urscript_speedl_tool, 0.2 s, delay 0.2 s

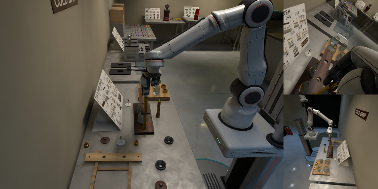R 38 535 878, -2 100 1, 0 -1 100, 10, tips 22 51 175, 33 82 177, 8 84 177, -14 60 80, -31 59 73. Base. Camera 840, 2 53 85, 100 -3 0

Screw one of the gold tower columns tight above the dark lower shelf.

speedl(in_tool([0.007, 0.004, 0.001, 0.03, 0.00, 1.91]), a=5)
rq_move(255)
set_thumb([0.000, 0.000, 0.000])
set_index([0.000, 0.000, 0.000])
set_middle([0.000, 0.000, 0.000])
set_ring([0.000, 0.000, 0.000])
set_little([0.000, 0.000, 0.000])
set_base([0.000, 0.000, 0.00])
